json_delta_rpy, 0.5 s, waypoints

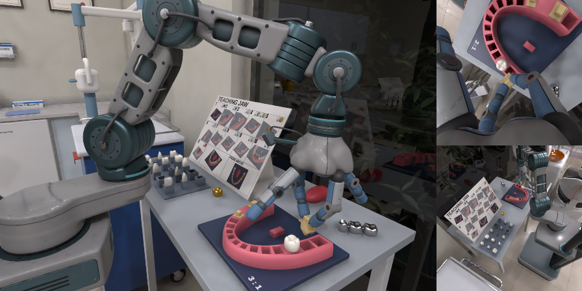R 510 -245 110, -6 1 -100, 99 -16 -6, 160, tips 0 -126 136, 15 0 159, 0 126 136, -14 0 159. Base. Camera 143 -542 383, 46 83 -30, 87 -49 0

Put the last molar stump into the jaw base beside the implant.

{"arm": {"position": {"x": 0.1, "y": -0.2, "z": -32.5}, "rotation": {"roll": -0.1, "pitch": -0.1, "yaw": -0.2}, "thumb": {"thumb_x": 0.0, "thumb_y": -0.1, "thumb_z": 0.0}, "index": {"index_x": -11.7, "index_y": 0.0, "index_z": -5.5}, "middle": {"middle_x": 0.0, "middle_y": 0.3, "middle_z": -0.3}, "ring": {"ring_x": 11.7, "ring_y": 0.0, "ring_z": -5.5}}}
